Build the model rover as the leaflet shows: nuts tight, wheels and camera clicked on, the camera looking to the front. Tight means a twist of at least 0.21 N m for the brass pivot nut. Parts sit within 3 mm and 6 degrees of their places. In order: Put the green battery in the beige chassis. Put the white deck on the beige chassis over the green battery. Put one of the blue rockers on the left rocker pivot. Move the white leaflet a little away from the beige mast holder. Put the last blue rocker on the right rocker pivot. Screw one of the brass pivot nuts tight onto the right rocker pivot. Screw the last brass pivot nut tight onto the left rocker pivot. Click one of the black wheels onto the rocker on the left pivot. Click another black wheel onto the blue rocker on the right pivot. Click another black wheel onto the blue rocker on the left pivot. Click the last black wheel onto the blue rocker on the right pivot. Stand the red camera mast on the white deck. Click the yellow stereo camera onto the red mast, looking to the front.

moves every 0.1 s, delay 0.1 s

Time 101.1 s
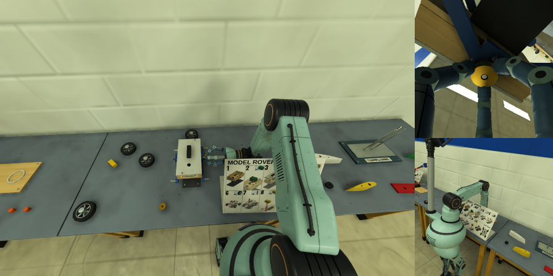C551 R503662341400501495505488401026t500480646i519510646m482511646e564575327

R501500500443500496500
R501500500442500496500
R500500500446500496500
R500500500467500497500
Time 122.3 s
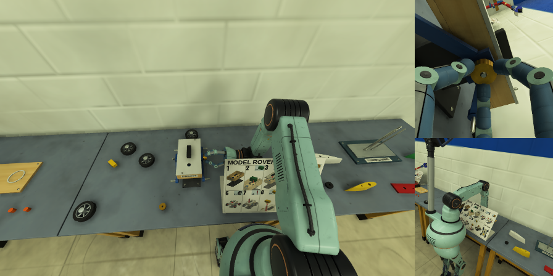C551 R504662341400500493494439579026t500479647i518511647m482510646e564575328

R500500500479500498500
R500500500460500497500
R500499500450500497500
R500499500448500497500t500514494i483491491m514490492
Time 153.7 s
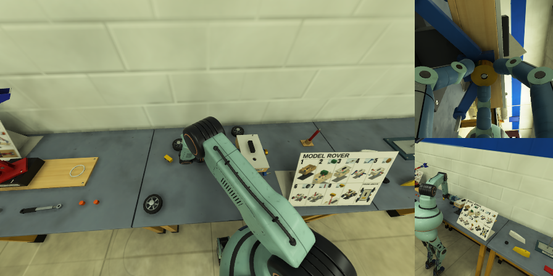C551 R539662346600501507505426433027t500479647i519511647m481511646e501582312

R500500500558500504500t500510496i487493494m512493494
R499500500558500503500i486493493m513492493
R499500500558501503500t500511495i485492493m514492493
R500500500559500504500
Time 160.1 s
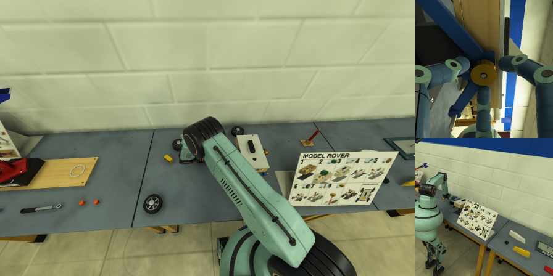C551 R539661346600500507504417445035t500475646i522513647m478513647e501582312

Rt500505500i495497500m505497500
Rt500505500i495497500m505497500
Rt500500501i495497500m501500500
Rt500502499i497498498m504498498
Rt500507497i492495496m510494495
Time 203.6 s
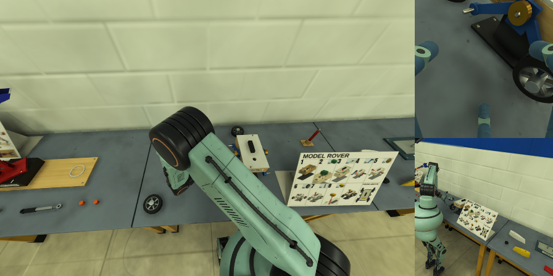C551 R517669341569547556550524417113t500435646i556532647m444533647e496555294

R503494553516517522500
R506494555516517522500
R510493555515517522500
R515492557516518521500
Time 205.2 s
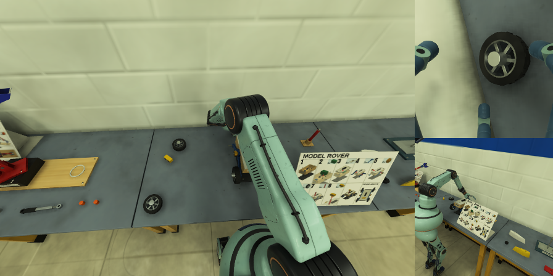C551 R552674408561568541443573463113t500435646i556532647m444533647e531570323

R500500500
hold
hold
R506508501500500499500
R512515502
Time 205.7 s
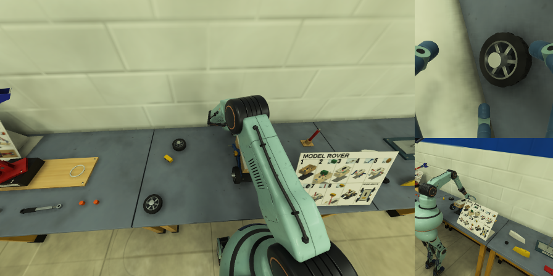C551 R552674408561568541443574463113t500435646i556532647m444533647e531570323

R514517505500500499500
R513514507
R511512506
R508508505
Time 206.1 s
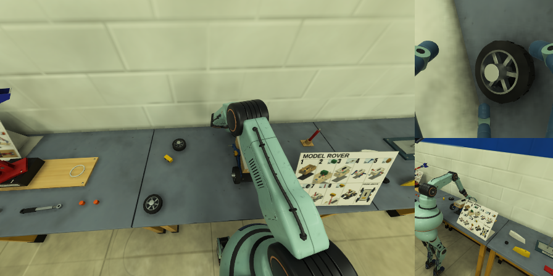C551 R557681410562567541444574463113t500435646i556532647m444533647e534576325

R507506505
R505505504
R503504502
hold
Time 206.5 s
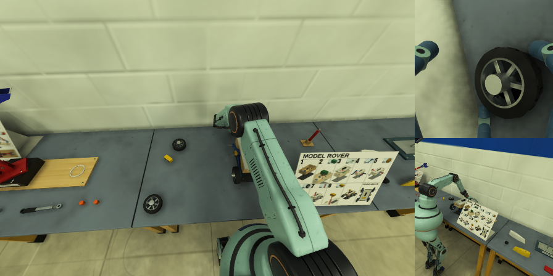C551 R560684412562567541444574463113t500435646i556532647m444533647e536579327

hold
hold
Rt500513500i490495500m509495499
R500501500
Ri490495500m509494500
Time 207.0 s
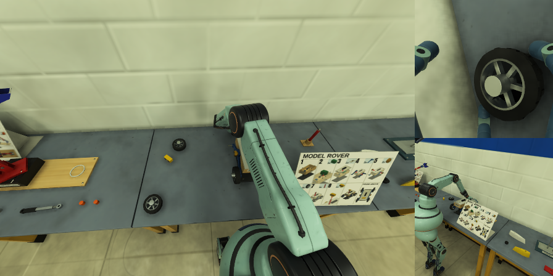C551 R561684412562567541444574463109t500438647i555531647m446532647e536579327

R500501500t500504500i501501500m499500500
Rt500502500
Rt500494500i495498500m506498500
R500499500t500503500i482490499m519490499
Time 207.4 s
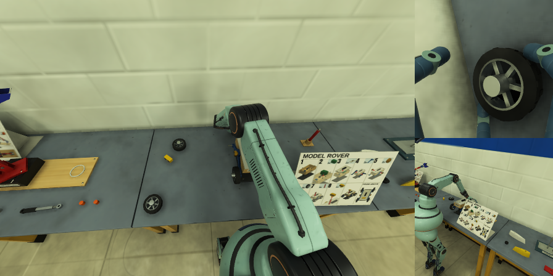C551 R561685412562567541444574463096t500448647i551529647m449529647e536580327

R500497500t500516498i468482494m532482494
R500492500t500526496i460478489m540479489
R500488499t500518497i462484491m537484491
R500482499t500488502i495505501m503506501
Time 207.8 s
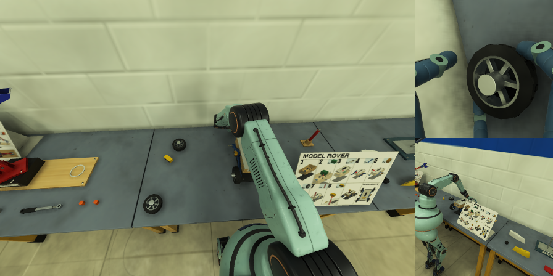C551 R561682412562567541444574463074t500466644i549516646m453516646e536577326

R500478500i495510501m503510501
R500478500i494510500m504511500
R500482500t500495500i492505500m507506500
R500490500i490505499m510505499
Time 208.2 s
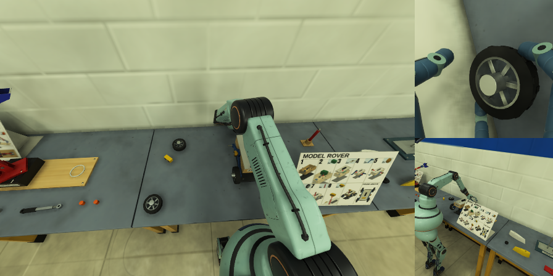C551 R561675412562567541444574463090t500451647i549524647m450525647e536572325

Ri489503500m511503500
R500500500i488502499m512500500
Ri487499499m513497500
Ri486497499m514496500
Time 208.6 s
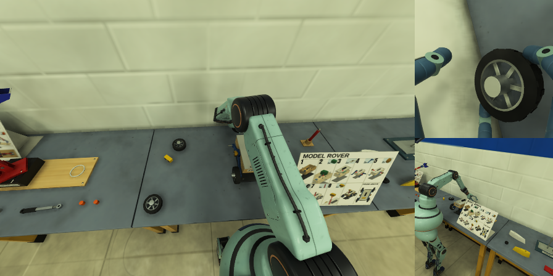C551 R561672412562567541444574463094t500450647i549530647m451531646e536570324

Ri485496499m515495499
Ri484495499m516494499
Ri483494499m517493499
Ri482494499m518493499
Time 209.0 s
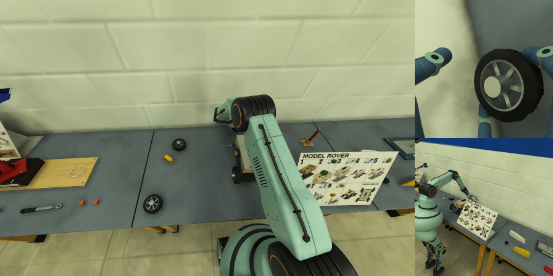C551 R561672412562567541444574463093t500450647i549529646m451529646e536570324

Ri481494499m519493499
Ri480494499m520493499
Ri480494498m521493498
Ri479494498m522494498
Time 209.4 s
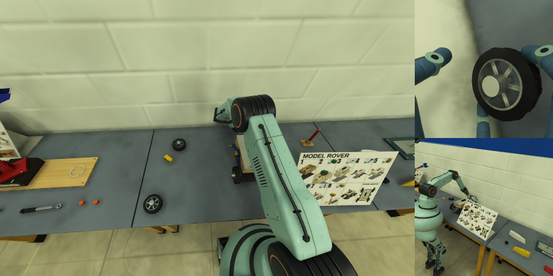C551 R561672412562567541444574463091t500450647i548527647m451526646e536570324

Ri478494498m523494498
Ri477494498m524495498
R501493500i475494497m525495497
R502482499500501500500i474495497m525495497
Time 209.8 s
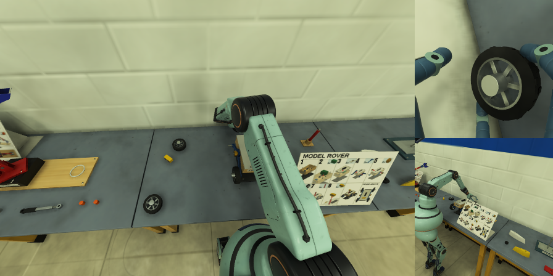C551 R561672412562567541444574463090t500450647i549525647m452525647e536569324

R508470496499503500500i473495497m526495497
R518464492497507499500i472495496m527495497
R524461489496510500500i471495496
R525461488495512501500i470495496m528495496
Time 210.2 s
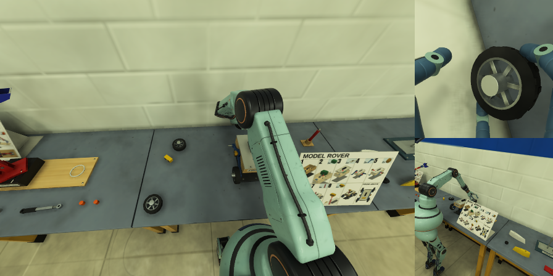C551 R566659410565567535442574465090t500450647i549525647m452525647e540560321

R522464487494511501500i470495495m529495496
R519468488495510501500i469494495m530495496
R514474489496507502500i468494495
R510480491497505502500i467495494m531495495
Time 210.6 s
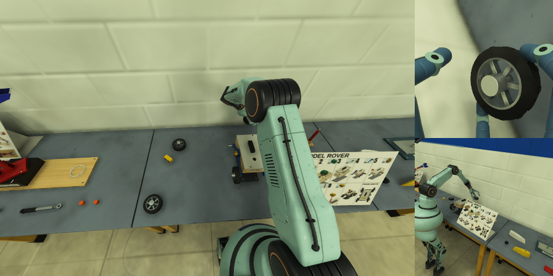C551 R574645405568570522437571469089t500450647i548525646m452525647e543554318

R506487494498504501500i466495494m532495495
R502494498i465495494m533495495
Ri465494493m534495494
R500500500i464494493
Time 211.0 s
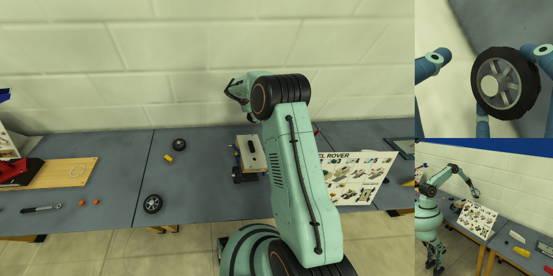C551 R577639402567572516434568470089t500450647i548525646m452525647e545551317

Ri463494493m535495494
Ri462494492m536495493 B500498500
Rm537495493 B500492500
Ri461494492 B500484500
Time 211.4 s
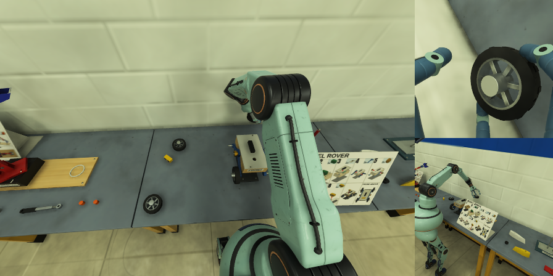C551 R578639402568572516434569470089t500450647i548525646m452525646e546550317

Ri460494491m538495492 B500476500
Ri459494491m539494492 B499471500
B499470500
Ri458494490m540494491 B499472500
